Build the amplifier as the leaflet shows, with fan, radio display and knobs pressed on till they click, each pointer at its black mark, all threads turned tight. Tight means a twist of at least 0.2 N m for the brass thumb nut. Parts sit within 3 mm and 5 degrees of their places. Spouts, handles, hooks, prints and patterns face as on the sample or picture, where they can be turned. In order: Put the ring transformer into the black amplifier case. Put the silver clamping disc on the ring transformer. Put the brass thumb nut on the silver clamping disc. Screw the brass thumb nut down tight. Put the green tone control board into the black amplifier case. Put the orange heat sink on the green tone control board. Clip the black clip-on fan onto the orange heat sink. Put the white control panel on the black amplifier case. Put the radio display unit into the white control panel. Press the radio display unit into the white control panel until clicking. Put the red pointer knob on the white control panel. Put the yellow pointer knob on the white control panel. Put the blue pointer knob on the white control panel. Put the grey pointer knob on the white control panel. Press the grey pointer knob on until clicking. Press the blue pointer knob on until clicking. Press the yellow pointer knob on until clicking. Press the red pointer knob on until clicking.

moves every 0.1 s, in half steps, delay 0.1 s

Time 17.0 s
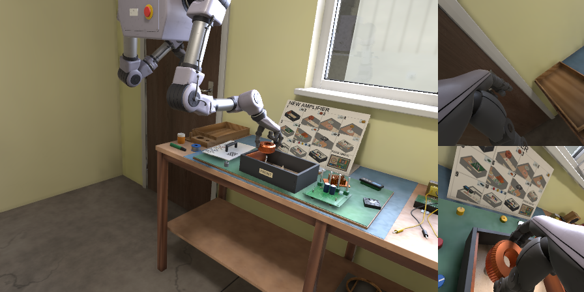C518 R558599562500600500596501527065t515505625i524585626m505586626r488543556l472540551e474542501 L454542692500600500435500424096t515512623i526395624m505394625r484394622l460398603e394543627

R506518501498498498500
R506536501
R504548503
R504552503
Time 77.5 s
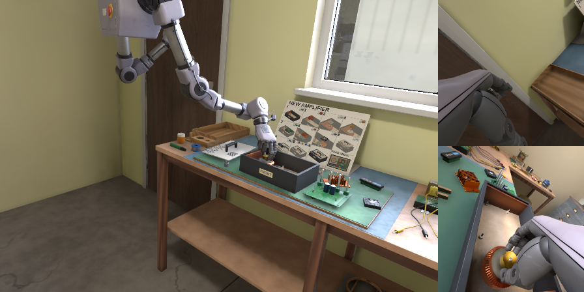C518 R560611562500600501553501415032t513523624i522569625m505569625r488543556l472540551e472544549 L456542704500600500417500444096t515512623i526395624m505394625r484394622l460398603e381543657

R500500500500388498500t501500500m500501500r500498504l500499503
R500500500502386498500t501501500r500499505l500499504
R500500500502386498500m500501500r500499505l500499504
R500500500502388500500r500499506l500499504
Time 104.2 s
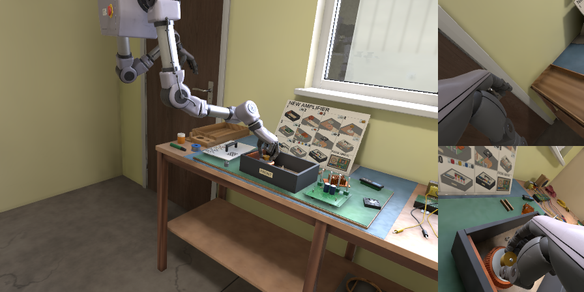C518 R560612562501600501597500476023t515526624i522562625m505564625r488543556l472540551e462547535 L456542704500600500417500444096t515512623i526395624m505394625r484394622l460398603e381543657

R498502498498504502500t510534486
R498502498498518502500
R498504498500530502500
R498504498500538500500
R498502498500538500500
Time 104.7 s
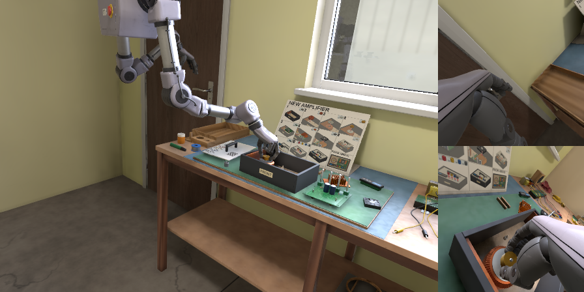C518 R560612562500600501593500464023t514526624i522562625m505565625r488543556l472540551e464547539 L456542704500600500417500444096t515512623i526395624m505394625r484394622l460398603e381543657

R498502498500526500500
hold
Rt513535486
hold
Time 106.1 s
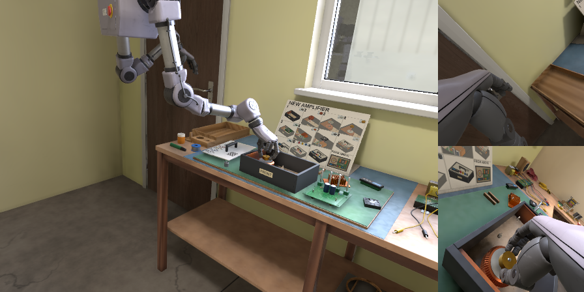C518 R560610562500600500587500451035t514521624i523570625m505572625r488542557l472539552e465547540 L456542704500600500417500444096t515512623i526395624m505394625r484394622l460398603e381543657

R532454458500510500500i500503500r500499505l500499505
R549464436500514500500t501500500r500499505l500499504
R557480423500516500500i500499500r500499504l500499503
R559492417500518500500
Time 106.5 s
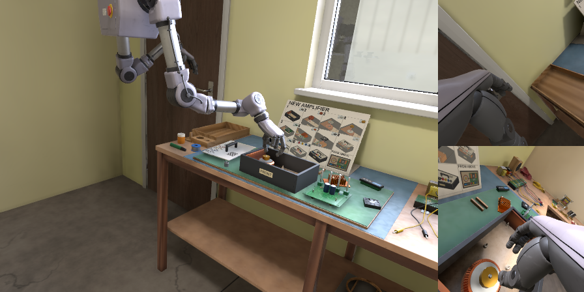C518 R567602552500600501583500444041t515519624i523575625m505574625r489541564l473538558e472545533 L456542704500600500417500444096t515512623i526395624m505394625r484394622l460398603e381543657

R552498426500516500500l500500501
R537500448500512500500
R523500467500508500500
R510500485
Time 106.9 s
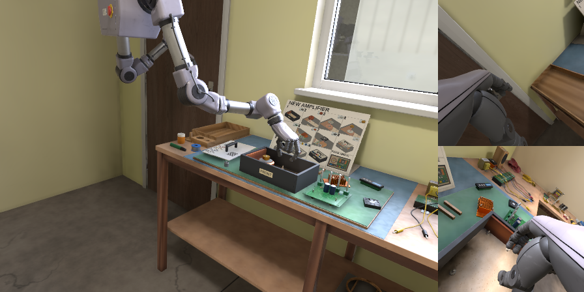C518 R577602538500600501577500436041t515519624i523575625m505574625r489540566l473538559e480542527 L456542704500600500417500444096t515512623i526395624m505394625r484394622l460398603e381543657

R503500496
R500500500
hold
B500499500
B502492500
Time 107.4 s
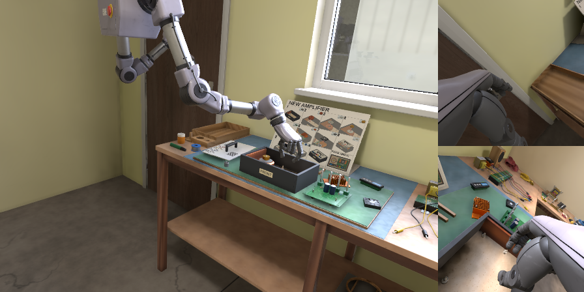C518 R577602537500600501576500435041t515519624i523575625m505574625r489540566l473538559e481542527 L456542704500600500417500444096t515512623i526395624m505394625r484394622l460398603e381543657

B506479500
B510464500
B513451500
B515443500
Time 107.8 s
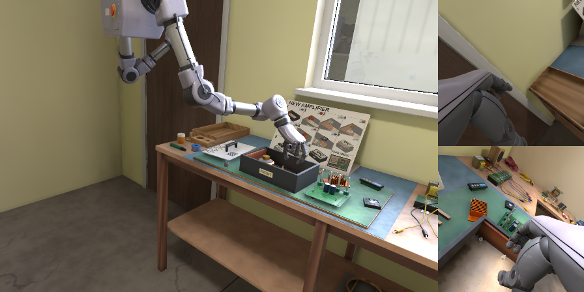C518 R585602530500600501576500435041t515519624i523575625m505574625r489540566l473538559e491542519 L464542698500600500417500444096t515512623i526395624m505394625r484394622l460398603e391543649

B516440500
B515441500
B513447500
B511457500
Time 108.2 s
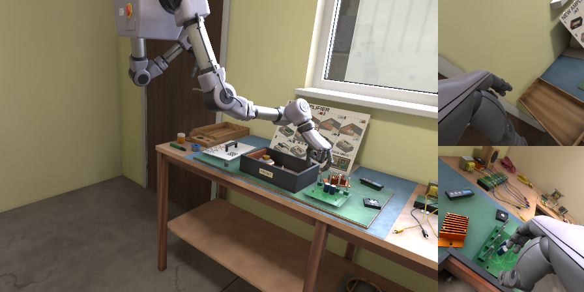C518 R604602514500600501576500435041t515519624i523575625m505574625r489540566l473538559e510542502 L483542681500600500417500444096t515512623i526395624m505394625r484394622l460398603e410543632

B508472500
B504487500
hold
hold
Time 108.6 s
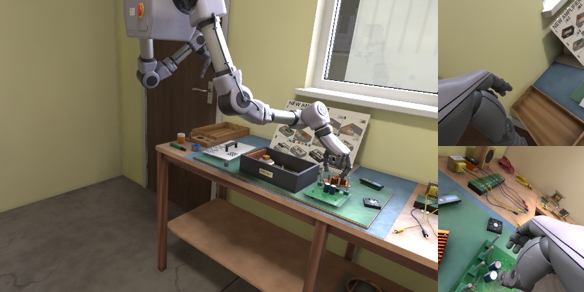C518 R613601506500600501576500435041t515519624i523575625m505574625r489540566l473538559e516542497 L491542674500600500417500444096t515512623i526395624m505394625r484394622l460398603e416543627

hold
hold
hold
hold
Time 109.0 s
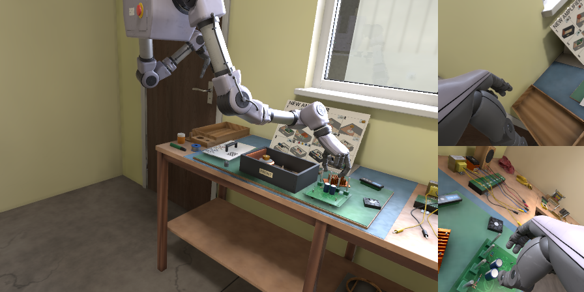C518 R612602507500600501576500435041t515519624i523575625m505574625r489540566l473538559e515542497 L490542674500600500417500444096t515512623i526395624m505394625r484394622l460398603e415543627

R500508500t500497500i500503500m500504500
R500520500t500493500i501507500m500507500
R500538500
R498552498
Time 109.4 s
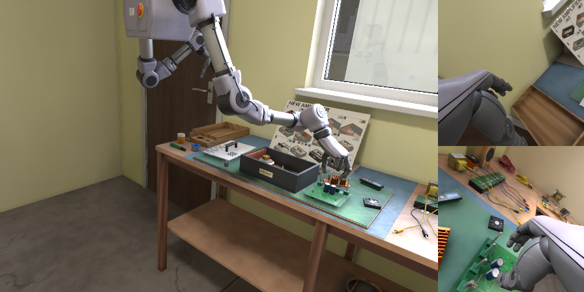C518 R612606507500600501576500435052t515514624i524580625m505581625r489540566l473538559e516542498 L491542674500600500417500444096t515512623i526395624m505394625r484394622l460398603e415543627

R498556498
R500550500
R500536500
R500522500
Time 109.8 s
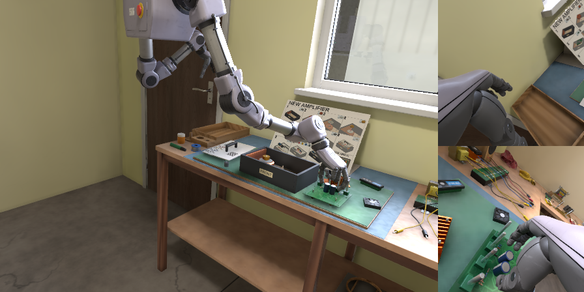C518 R612616507500600501576500435054t515512624i524581625m505581625r489540566l473538559e518541502 L491542674500600500417500444096t515512623i526395624m505394625r484394622l460398603e415543627

R500512500
hold
R500500500
hold
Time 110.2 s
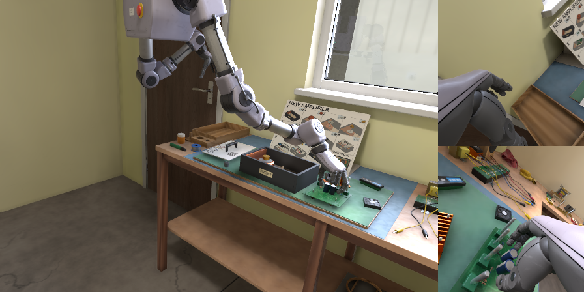C518 R612617507500600501576500435054t515512624i524581625m505581625r489540566l473538559e518541503 L491542674500600500417500444096t515512623i526395624m505394625r484394622l460398603e415543627

hold
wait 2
R498498500
hold
R500500500
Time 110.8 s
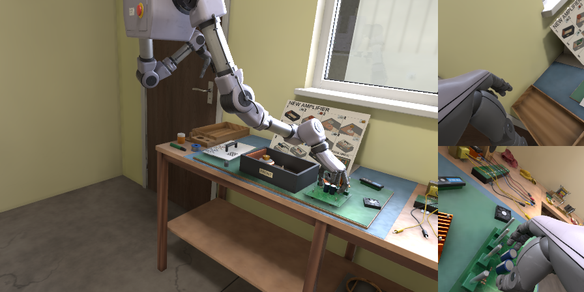C518 R612617506500600501576500435054t515512624i524581625m505581625r489540566l473538559e518541502 L491542674500600500417500444096t515512623i526395624m505394625r484394622l460398603e415543627

hold
hold
Rt500505500i500496500m500497500
Rt500506500i500495500m500495500
Ri500495500m500495500
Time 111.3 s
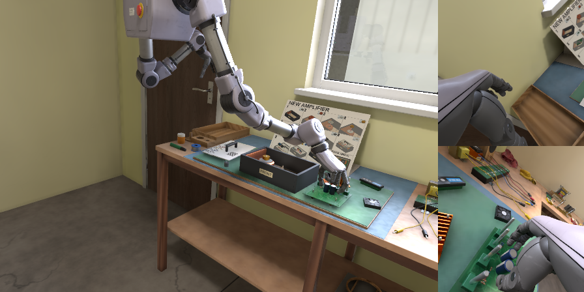C518 R612617506500600501576500435050t515515624i523579625m505580625r489540566l473538559e518541502 L491542674500600500417500444096t515512623i526395624m505394625r484394622l460398603e415543627

Rt500504500i500495500m500495500
Rt500503500i500496500m500495500
Rt500503500i500496500m500495500
Rt500498500i500496500m500495500
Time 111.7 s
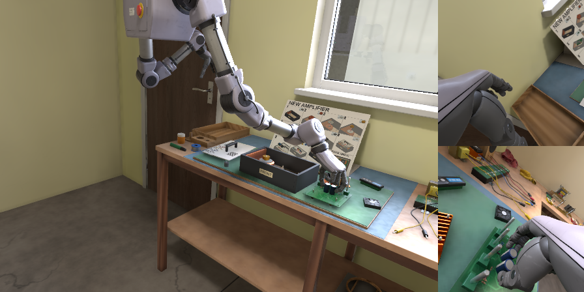C518 R612617506500600501576500435039t515519624i523573625m505573625r489540566l473538559e518541502 L491542674500600500417500444096t515512623i526395624m505394625r484394622l460398603e415543627

Ri500496500m500495500
Ri500496500m500501500
Ri500496500m500502500
Rt500502500i500501500m500499500
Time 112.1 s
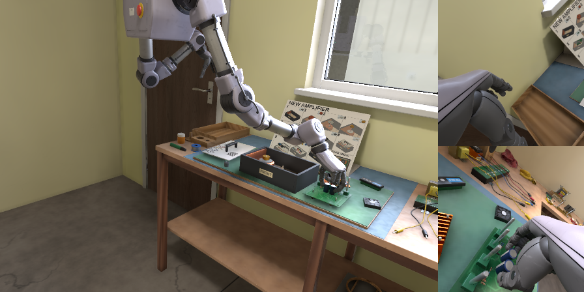C518 R612617506500600501576500435039t515516624i522569625m505571625r489540566l473538559e518541502 L491542674500600500417500444096t515512623i526395624m505394625r484394622l460398603e415543627

Rt501513498i500496499m500492498r500500499l500500499
Rt501520496i499492498m500489497r500500497l500500497
Rt501520496i499491498m500490497
R500494500t502523495i499489497m500489496r500500497l500500498
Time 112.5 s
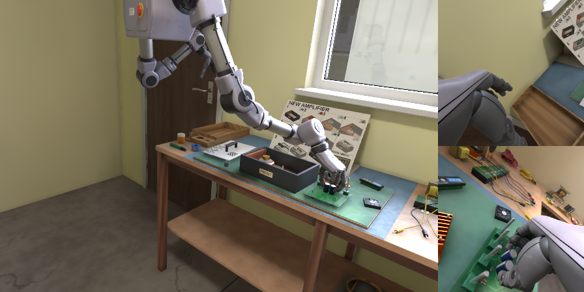C518 R612617506500600501576500435034t515519624i522568625m505569625r489540564l473538557e518541502 L491542674500600500417500444096t515512623i526395624m505394625r484394622l460398603e415543627

R500486500t502527493i499488496m500487495r500500497l500500498
R500468500l500500498
R502448500t503528492i499486496m500485494r500500497l500500498
R502432500500498500500l500501498
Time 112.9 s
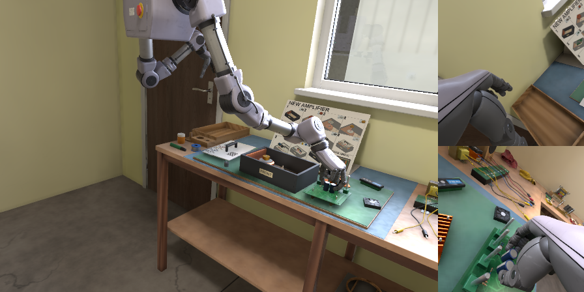C518 R612613507500600501576500435033t514520624i522568625m505569625r489540560l473538555e516542500 L490542674500600500417500444096t515512623i526395624m505394625r484394622l460398603e415543627

R498426502500492500500t504532491i499484496m500483494r500501497l500501498
R491436507500478500500t504535488i499483495m500481493l500501498
R484456514500458500500t505539486i498481494m500480492l500501498
R477476519500442500500r500501499
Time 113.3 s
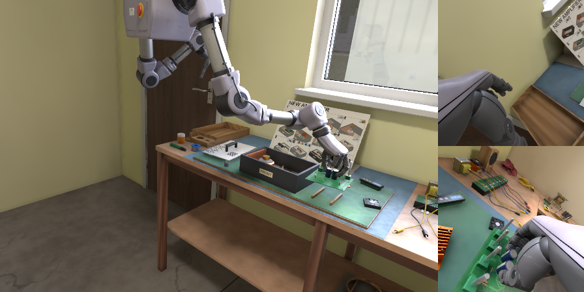C518 R611599508500600501583500444032t514520624i522567625m505568625r488541557l473539552e512543492 L491542674500600500417500444096t515512623i526395624m505394625r484394622l460398603e415543627

R473490523500430502500m500480491l500501499
R471498524500422502500r500501499
R470498526500418500500
R470500526500420500500
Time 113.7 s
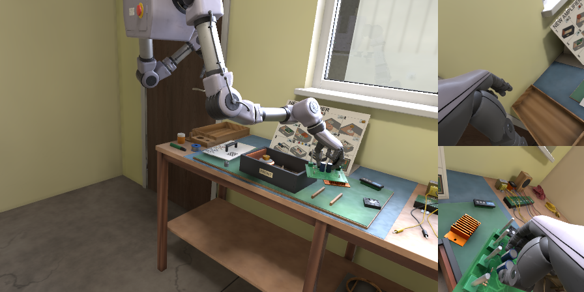C518 R605597512499600500600501492032t514521624i522567625m505568625r488543556l472540551e505542481 L491542674500600500417500444096t515512623i526395624m505394625r484394622l460398603e415543627

R470500526502420500500
R470498526502422500500
R468498526502420500500
R470500526502420500500
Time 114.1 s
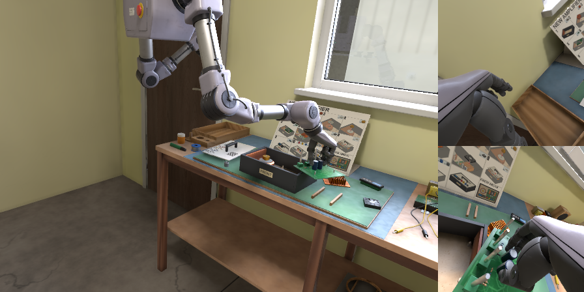C518 R598597518500600499589501546032t514521624i522567625m505568625r488543556l472540551e504539472 L491542674500600500417500444096t515512623i526395624m505394625r484394622l460398603e415543627

R470500526502420502500
R472498527502420502500
R472498527502420502500
R470498526502420502500
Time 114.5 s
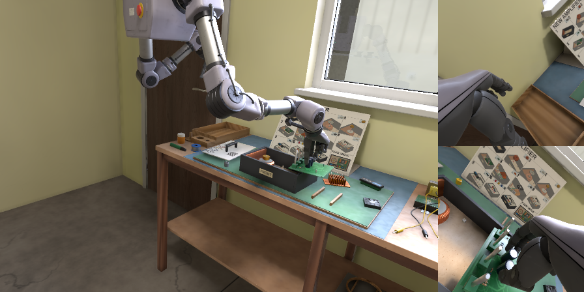C518 R592598524500600499548501587032t514521624i522567625m505568625r488543556l472540551e511535468 L490542674500600500417500444096t515512623i526395624m505394625r484394622l460398603e415543627

R470498526500422502500
R470498528500418502500
R470500528502420502500
R470500526502420502500
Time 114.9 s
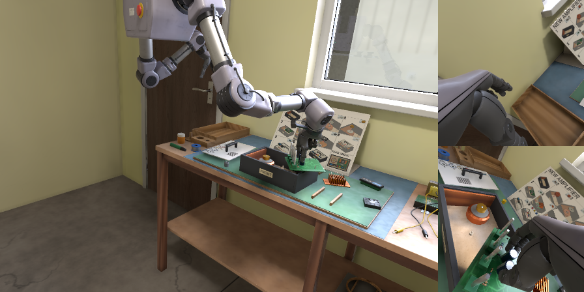C518 R585597529500600499494501600032t514521624i522567625m505568625r488543556l472540551e518536476 L490542674500600500417500444096t515512623i526395624m505394625r484394622l460398603e415543627

R468500526500420502500
R472500527498424502500
R477502523498434502500
R482506518499450504500
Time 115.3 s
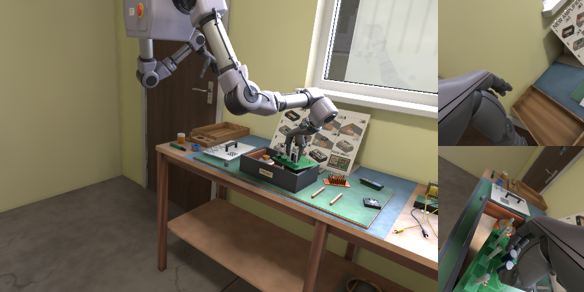C518 R579598534501600499443501582032t514521624i522567625m505568625r488543556l472540551e522538490 L490542674500600500417500444096t515512623i526395624m505394625r484394622l460398603e416543627

R489510511499470504500
R493510505498486502500
hold
hold
